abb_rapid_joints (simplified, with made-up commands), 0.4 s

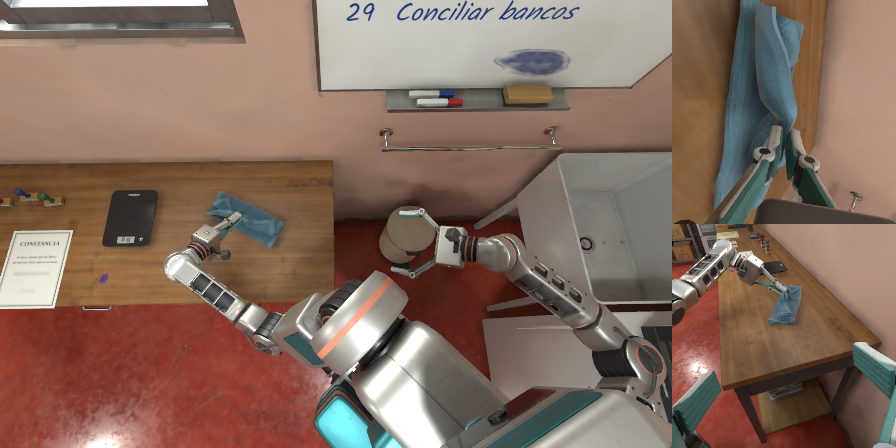R joints 76 -8 -88 87 -81 45 -63, 291 329 1073, -42 77 -48, 82 55 16, 144. L joints -29 14 102 82 117 -108 48, 28 796 869, 81 24 -53, 51 15 85, 6. Torso joints 362. Camera 6 293 1942, 22 21 -95, 70 -72 0
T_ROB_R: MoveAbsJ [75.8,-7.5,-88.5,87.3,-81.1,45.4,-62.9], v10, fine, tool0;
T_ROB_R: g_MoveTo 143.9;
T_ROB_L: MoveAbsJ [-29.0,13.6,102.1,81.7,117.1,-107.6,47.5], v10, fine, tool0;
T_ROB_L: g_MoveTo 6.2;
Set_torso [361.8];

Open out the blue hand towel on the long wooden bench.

T_ROB_L: MoveAbsJ [-18.6,18.0,94.7,81.3,102.5,-101.0,48.2], v300, fine, tool0;
T_ROB_L: g_MoveTo 5.2;
